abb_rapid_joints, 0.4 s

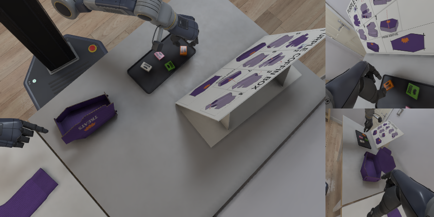R joints 16 8 -6 109 40 -97 -57, 414 -142 102, 5 8 -100, 51 85 9, 71, tips 15 -12 123, 15 105 124, 6 43 74, -10 40 66, -22 39 59. L joints -20 11 53 102 -25 -75 19, 411 434 57, -6 4 -100, -57 -82 0, 15, tips 15 -26 124, 15 -67 125, 6 -44 74, -9 -41 66, -21 -39 60. Torso joints 585. Base. Camera 758 126 916, -22 14 -97, 54 84 0
T_ROB_R: MoveAbsJ [16.2,8.5,-5.8,108.5,40.2,-96.9,-57.1], vmax, fine, tool0;
T_ROB_R: g_MoveTo 71.4;
T_ROB_R: Set_thumb [15.4,-12.0,123.0];
T_ROB_R: Set_index [15.0,105.5,123.8];
T_ROB_R: Set_middle [6.3,43.2,74.4];
T_ROB_R: Set_ring [-9.9,40.5,65.8];
T_ROB_R: Set_little [-21.7,38.7,59.4];
T_ROB_L: MoveAbsJ [-20.4,11.3,52.9,102.5,-25.1,-75.1,18.5], vmax, fine, tool0;
T_ROB_L: g_MoveTo 14.7;
T_ROB_L: Set_thumb [15.0,-25.8,123.6];
T_ROB_L: Set_index [15.2,-67.3,124.7];
T_ROB_L: Set_middle [6.3,-43.7,73.8];
T_ROB_L: Set_ring [-9.5,-40.7,65.6];
T_ROB_L: Set_little [-21.4,-39.0,59.8];
Set_torso [584.7];
Set_base [0.0,0.0,0.0];

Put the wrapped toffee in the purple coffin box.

T_ROB_R: g_MoveTo 71.5;
T_ROB_R: Set_thumb [15.3,-12.2,122.9];
T_ROB_R: Set_index [15.7,105.6,124.1];
T_ROB_R: Set_middle [6.3,43.2,74.5];
T_ROB_R: Set_ring [-10.0,39.8,65.2];
T_ROB_R: Set_little [-21.5,38.7,59.5];
T_ROB_L: MoveAbsJ [-20.8,10.5,52.8,101.1,-25.3,-73.8,20.2], vmax, fine, tool0;
T_ROB_L: g_MoveTo 17.5;
T_ROB_L: Set_thumb [14.4,-23.7,123.9];
T_ROB_L: Set_index [14.7,-69.3,124.9];
T_ROB_L: Set_middle [6.4,-43.9,74.6];
T_ROB_L: Set_ring [-9.5,-40.6,66.4];
T_ROB_L: Set_little [-21.3,-39.0,60.2];
Set_base [0.0,-0.1,0.0];
